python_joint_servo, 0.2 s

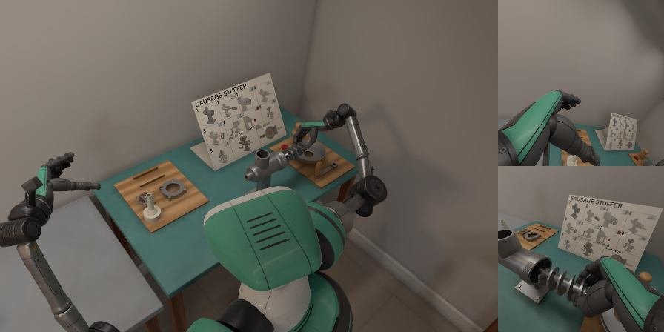R joints 138 112 -94 69 113 -92 -18, 335 -649 156, 7 53 -85, 99 -14 0, 15, tips 17 30 123, 20 64 125, 1 58 127, -13 54 121, -28 88 110. L joints 83 19 -6 90 -104 82 -129, 599 85 431, -9 -93 -34, -97 16 -18, 96, tips 15 12 123, 21 -106 124, 4 -106 125, -13 -107 122, -28 -104 102. Torso joints 135. Base. Camera -92 430 1070, 39 -64 -67, -83 -55 4
right.servo_j([2.412, 1.952, -1.633, 1.200, 1.977, -1.606, -0.317])
right.gripper.move(0.015)
right.move_thumb(0.017, 0.030, 0.123)
right.move_index(0.020, 0.064, 0.125)
right.move_middle(0.001, 0.058, 0.127)
right.move_ring(-0.013, 0.054, 0.121)
right.move_little(-0.028, 0.088, 0.110)
left.servo_j([1.457, 0.324, -0.105, 1.567, -1.818, 1.424, -2.248])
left.gripper.move(0.096)
left.move_thumb(0.015, 0.012, 0.123)
left.move_index(0.021, -0.106, 0.124)
left.move_middle(0.004, -0.106, 0.125)
left.move_ring(-0.013, -0.107, 0.122)
left.move_little(-0.028, -0.104, 0.102)
torso.move(0.135)
base.move(0.000, 0.000, 0.000)

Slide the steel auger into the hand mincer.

right.servo_j([2.406, 1.995, -1.637, 1.321, 1.985, -1.566, -0.244])
right.gripper.move(0.000)
right.move_thumb(0.011, 0.061, 0.109)
right.move_index(0.020, 0.044, 0.118)
right.move_middle(0.005, 0.036, 0.113)
right.move_ring(-0.013, 0.055, 0.121)
right.move_little(-0.027, 0.088, 0.110)
left.servo_j([1.458, 0.325, -0.104, 1.569, -1.817, 1.425, -2.246])
